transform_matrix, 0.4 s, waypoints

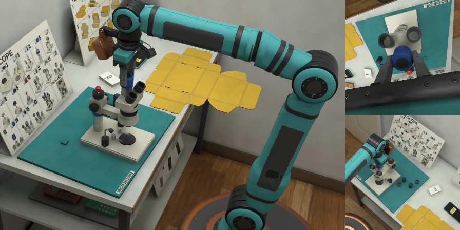R 531 -53 285, 0 -3 -100, 21 98 -3, 41. Camera 249 1182 1158, 8 -78 -62, -98 -18 10
matrix: -0.977 0.211 0.000 0.531 0.211 0.977 -0.029 -0.053 -0.006 -0.028 -1.000 0.285; gripper: 0.041

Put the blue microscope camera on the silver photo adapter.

matrix: -0.977 0.211 -0.001 0.531 0.211 0.977 -0.029 -0.053 -0.005 -0.029 -1.000 0.285; gripper: 0.053
